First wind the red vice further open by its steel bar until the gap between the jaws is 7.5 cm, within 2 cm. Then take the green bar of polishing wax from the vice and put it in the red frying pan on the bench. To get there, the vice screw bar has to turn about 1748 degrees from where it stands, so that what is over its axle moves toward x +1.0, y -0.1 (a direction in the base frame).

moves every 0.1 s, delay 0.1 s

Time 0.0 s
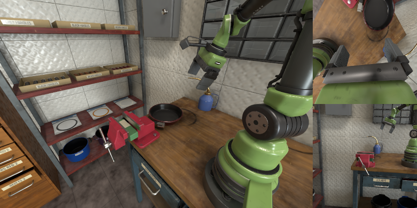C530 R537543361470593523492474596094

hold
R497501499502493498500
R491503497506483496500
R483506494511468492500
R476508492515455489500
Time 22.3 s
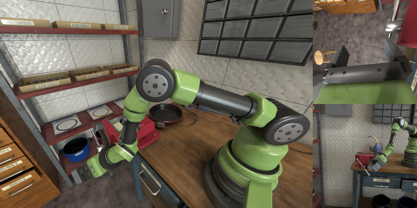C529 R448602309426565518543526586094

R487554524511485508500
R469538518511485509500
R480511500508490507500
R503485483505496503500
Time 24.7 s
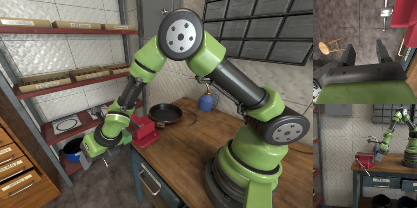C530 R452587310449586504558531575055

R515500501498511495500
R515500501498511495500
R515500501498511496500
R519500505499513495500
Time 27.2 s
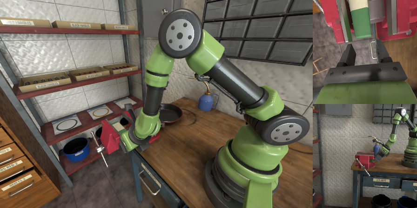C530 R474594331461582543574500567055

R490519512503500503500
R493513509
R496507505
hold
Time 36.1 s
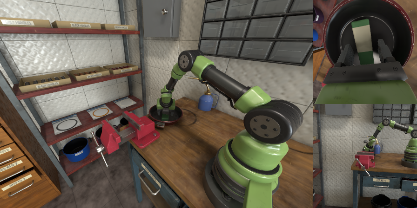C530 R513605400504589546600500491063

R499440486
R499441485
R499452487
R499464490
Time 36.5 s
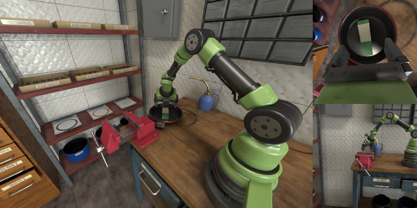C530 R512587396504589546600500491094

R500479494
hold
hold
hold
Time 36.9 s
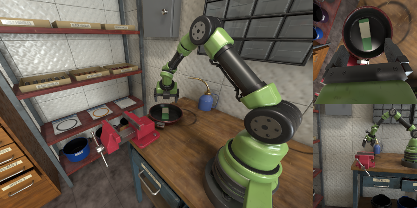C530 R512580394504589546600500491094

hold
hold
hold
hold
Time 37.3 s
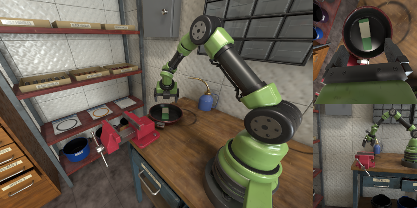C530 R512580394504589545600500491094

hold
hold
hold
hold
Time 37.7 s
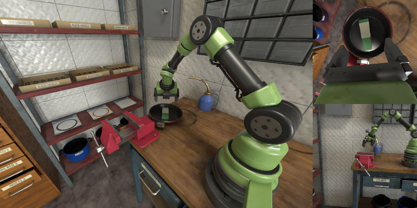C530 R512580394504589545600500491094

done
